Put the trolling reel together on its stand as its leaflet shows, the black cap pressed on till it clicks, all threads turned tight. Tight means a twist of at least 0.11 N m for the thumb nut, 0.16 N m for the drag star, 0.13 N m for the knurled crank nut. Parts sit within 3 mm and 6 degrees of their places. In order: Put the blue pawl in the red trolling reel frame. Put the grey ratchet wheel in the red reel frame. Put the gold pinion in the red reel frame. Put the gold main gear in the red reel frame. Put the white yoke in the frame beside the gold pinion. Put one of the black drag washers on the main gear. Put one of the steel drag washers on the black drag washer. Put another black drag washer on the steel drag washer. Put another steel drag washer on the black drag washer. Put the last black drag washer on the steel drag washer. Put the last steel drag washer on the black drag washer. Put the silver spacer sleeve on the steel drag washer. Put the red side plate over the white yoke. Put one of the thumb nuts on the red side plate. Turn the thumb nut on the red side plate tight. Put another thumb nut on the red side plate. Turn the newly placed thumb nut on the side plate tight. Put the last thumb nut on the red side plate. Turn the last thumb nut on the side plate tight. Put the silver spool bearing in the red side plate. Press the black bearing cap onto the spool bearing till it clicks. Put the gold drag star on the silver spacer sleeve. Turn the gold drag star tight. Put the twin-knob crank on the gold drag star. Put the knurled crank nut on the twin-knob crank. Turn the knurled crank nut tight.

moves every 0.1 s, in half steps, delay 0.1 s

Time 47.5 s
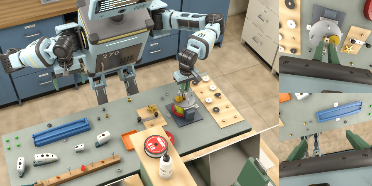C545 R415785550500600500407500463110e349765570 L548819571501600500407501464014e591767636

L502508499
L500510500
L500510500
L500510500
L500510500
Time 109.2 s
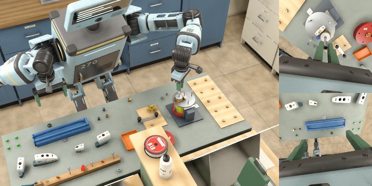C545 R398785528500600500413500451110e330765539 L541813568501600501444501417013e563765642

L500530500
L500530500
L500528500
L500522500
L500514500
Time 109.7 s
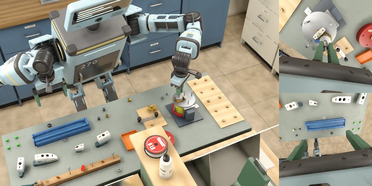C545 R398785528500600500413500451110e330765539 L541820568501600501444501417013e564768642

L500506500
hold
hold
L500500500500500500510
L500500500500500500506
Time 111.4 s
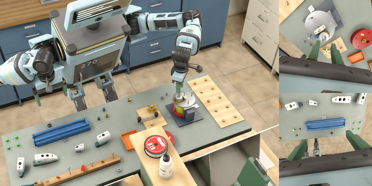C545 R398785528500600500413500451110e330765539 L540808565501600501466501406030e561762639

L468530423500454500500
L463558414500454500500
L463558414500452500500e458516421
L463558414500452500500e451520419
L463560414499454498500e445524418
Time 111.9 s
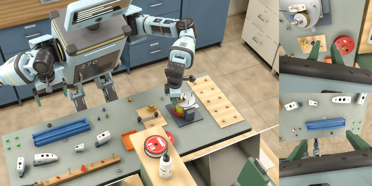C545 R398785528499600500413500451110e331765539 L529820543500600502511502401030e550765617

L463560414499454498500
L464562416499454498500
L468560420499456498500
L471558430499460498500
L480552454497470500500
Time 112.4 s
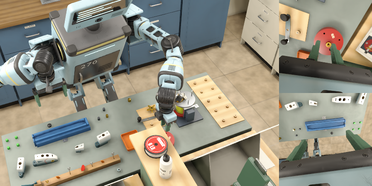C545 R398785528500600500413500451110e331765539 L519837521500600502551502414030e530776597

L489544478497480500500
L499526493499488498500
hold
hold
hold
L499512498
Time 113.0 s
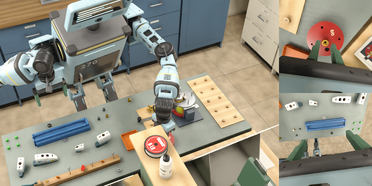C545 R398785528500600500413500451110e331765539 L517842518500600501559501419030e526780595

L497522500
L498526501
L500522500
L500512500
L500504500
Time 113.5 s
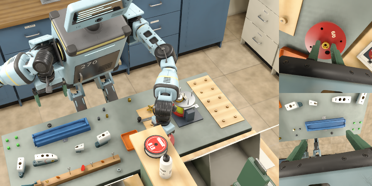C545 R398785528500600500413500451110e331765539 L517848518500600501559501419030e526783594

L500500500498500501470
hold
hold
hold
hold
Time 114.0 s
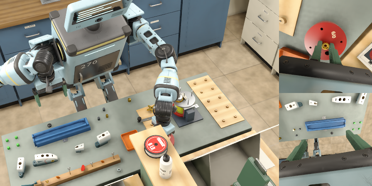C545 R398785528500600500413500451110e331765539 L517848518500600501559501419020e527783595

hold
L500474500500504500500
L501444502500510500500
L504414505500516500500
L506400513500520500500
L511396522500522500500
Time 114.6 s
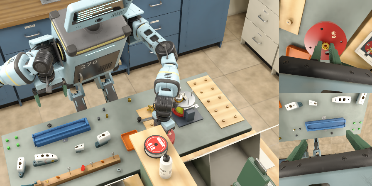C545 R398785528500600500413500451110e331765539 L517837519500600501553501415020e527777595

L517402533500524500500
L525410546500524500500
L533420559501524502500
L539434569501524502500e554460562
L544448578500522500500e559464575
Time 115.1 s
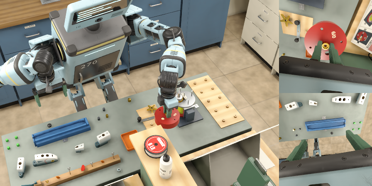C545 R398785528500600500413500451110e330765539 L525809531500600500530500405020e541761609

L546462587500522500500
L548476590501524502500
L549482591501524502500
L549486591503524500500
L547492586502522499500
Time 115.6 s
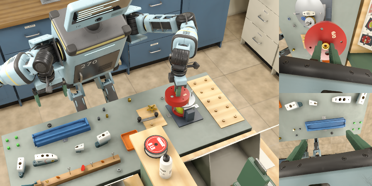C545 R398785528500600500413500451110e330765539 L539801555501600500508500400020e557758633

L542500577500518500500
L531510557501514502500e521506557
L518518534501510502500e512506534
L507512515502506499500
hold
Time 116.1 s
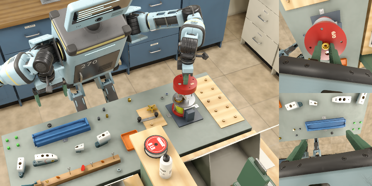C545 R398785528500600500413500451110e330765539 L548802570501600500494500400020e563760646

L500500500500500500500
hold
hold
L500500500
L500502500
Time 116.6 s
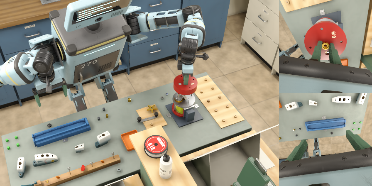C545 R398785528500600500413500451110e330765539 L548803570501600500493501400020e563761646

L500506500
L500508500
L500510500
L500512500
L500518500
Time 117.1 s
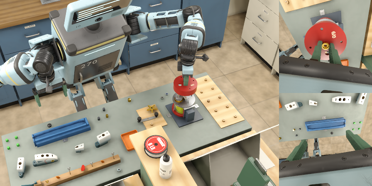C545 R398785528500600500413500451110e330765539 L548805570501600500493501400020e563762646

L500524500
L500526500501500502500
L500526500
L500528500
L500528503
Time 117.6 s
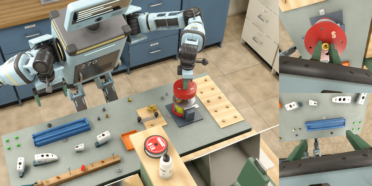C545 R398785528500600500413500451110e330765539 L548812570500600501493501400020e564765646

L501518502
L500510500
L499506498
hold
hold
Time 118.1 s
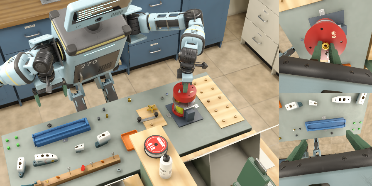C545 R398785528500600500413500451110e330765539 L548817570500600501493501400020e565767646

hold
L498500501
L498504501
L500508500
L500508500
L500508500
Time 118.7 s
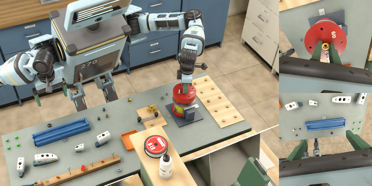C545 R398785528500600500413500451110e330765539 L548818570500600501493501400020e565767647

L500508500
L500508500
L500508500
L500508500
L500508500
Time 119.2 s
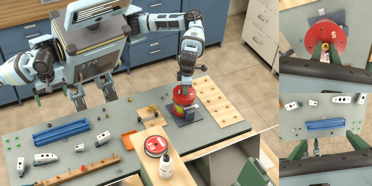C545 R398785528500600500413500451110e330765539 L548821570500600501493501400020e565769647

L501508502
L501508502
L500508500
L500508500
L500506500
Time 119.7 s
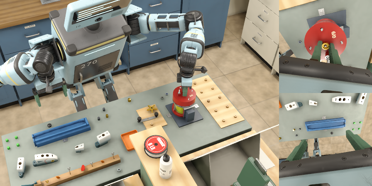C545 R398785528500600500413500451110e330765539 L548824570500600501493501400020e566770647

hold
hold
L500500500500500500510
L500500500500500500506
hold
hold
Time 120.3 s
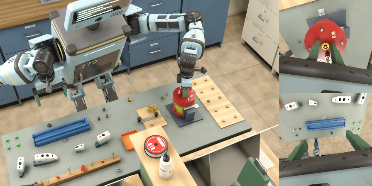C545 R398785528500600500413500451110e330765539 L548824570500600501493501400026e566770647

hold
hold
L500476500500490500500
L497448503500476500500e494470502
L488428510500462500500
L474428522500450500500
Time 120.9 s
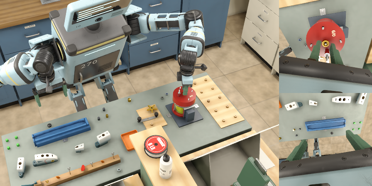C545 R398785528500600500413500451110e330765539 L548816571500600501506501400026e565765648

L454464538500444500500
L437508552500442500500
L432538559501442502500e506502536
L435548556501442502500
L440560550502440499500
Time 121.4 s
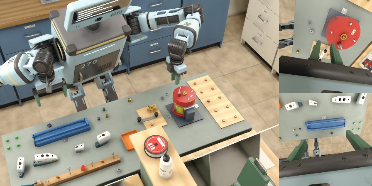C545 R398785528500600500413500451110e330765539 L534815584501600500557499418026e566763656

L449572542500442500500
L463584531501442502500
L475590520501442502500e506526495
L488588510500446500500e504524489
L497582503500452500500
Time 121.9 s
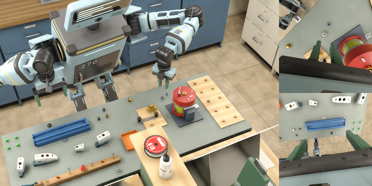C545 R398785528500600500413500451110e330765539 L523837593502600500592498460026e567770655

L500564500500464500500
L501544502500474500500
L501522502500486500500
hold
hold
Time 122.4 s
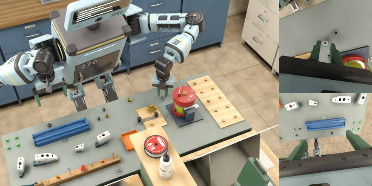C545 R398785528500600500413500451110e330765539 L523850593502600500599498485026e568775654

L499508498
L499520498
L499524498
L500522500
hold
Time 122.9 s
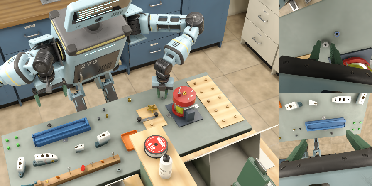C545 R398785528500600500413500451110e330765539 L523854593502600500599499484026e568777652

L500504500
hold
L500500500499500498474
hold
L500500500500500500500
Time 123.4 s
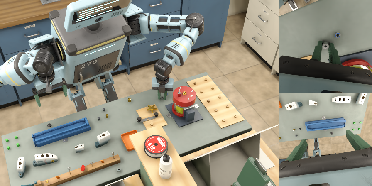C545 R398785528500600500413500451110e330765539 L523855593502600500599498484017e568777652

hold
hold
hold
L500474500500484500500
L502446499500466500500
L503426497500442500500e499464511
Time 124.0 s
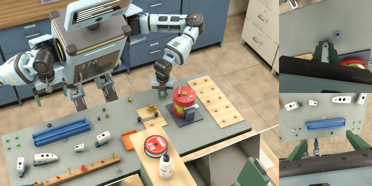C545 R398785528500600500413500451110e330765539 L523849593502600500600498497017e568775654

L503412495500420500500e495456512
L508406488500410500500e492456506
L514408483501410502500e492458506
L522412474501410502500e491458502
L530418467501408502500e488464492
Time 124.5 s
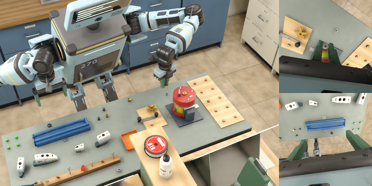C545 R398785528500600500413500451110e330765539 L526824589502600500570499572017e566763656

L540426457500408500500e487466485
L549438449500410500500e485468476
L555454441500410500500e485472469
L562470436502408499500e484480459
L565484434502408499500e483486452
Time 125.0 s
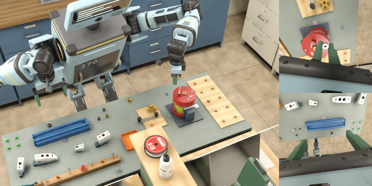C545 R398785528500600500413500451110e330765539 L538809576501600501497499600017e563756651

L563500432500410500500
L554526443499416498500
L542548457499422498500
L524550475499440498500
L508542491499462498500
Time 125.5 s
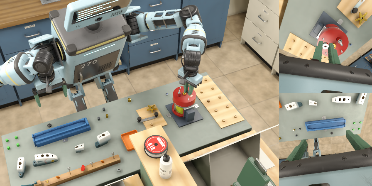C545 R398785528500600500413500451110e330765539 L551814561500600501426499568017e559757639

L502524499500480500500
L501508502500494500500
hold
L500500500
hold
L500504500
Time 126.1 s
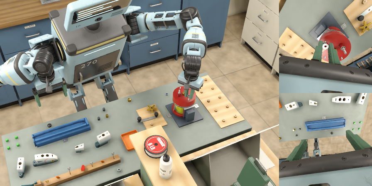C545 R398785528500600500413500451110e330765539 L552819560501600501418500558017e559759637

L500508500
L500510500
L500510500
L500510500
L500510500
